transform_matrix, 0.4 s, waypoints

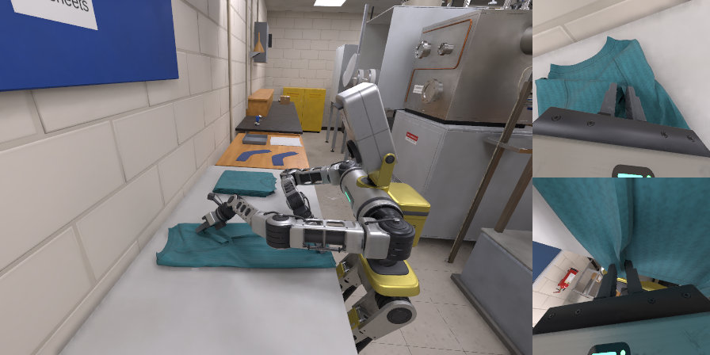R 180 11 881, -51 36 -78, 10 -88 -47, 17. L 668 -54 887, 74 -6 -66, -37 -86 -34, 17. Base. Camera 365 760 1501, 4 -91 -41, -100 -6 4
right matrix: 0.852 0.098 -0.515 0.180 0.318 -0.878 0.359 0.011 -0.417 -0.469 -0.779 0.881; gripper: 0.017
left matrix: 0.553 -0.374 0.745 0.668 -0.505 -0.861 -0.058 -0.054 0.663 -0.344 -0.665 0.887; gripper: 0.017
base: 0.000 0.000 0.000

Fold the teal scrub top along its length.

right matrix: 0.853 0.098 -0.513 0.200 0.317 -0.877 0.360 0.001 -0.414 -0.470 -0.780 0.922; gripper: 0.026
left matrix: 0.553 -0.375 0.744 0.640 -0.506 -0.861 -0.059 -0.049 0.663 -0.344 -0.665 0.923; gripper: 0.025
